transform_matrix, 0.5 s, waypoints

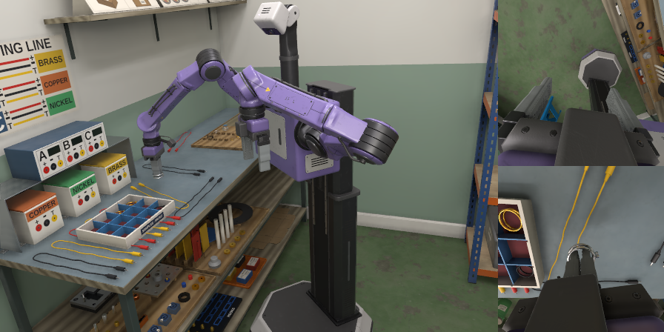R 491 -320 93, 0 -1 -100, -56 -83 1, 6. L 317 280 302, 0 0 -100, 0 -100 0, 94. Base. Camera 735 1261 714, -35 -86 -37, -91 40 -8
right matrix: 0.829 -0.559 -0.004 0.491 -0.559 -0.829 -0.006 -0.320 0.000 0.008 -1.000 0.093; gripper: 0.006
left matrix: 1.000 0.001 0.001 0.317 0.001 -1.000 0.000 0.280 0.001 0.000 -1.000 0.302; gripper: 0.094
base: 0.000 0.000 0.000

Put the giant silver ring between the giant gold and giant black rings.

right matrix: 0.693 -0.721 0.000 0.565 -0.721 -0.693 0.000 -0.217 0.000 -0.001 -1.000 0.082; gripper: 0.009
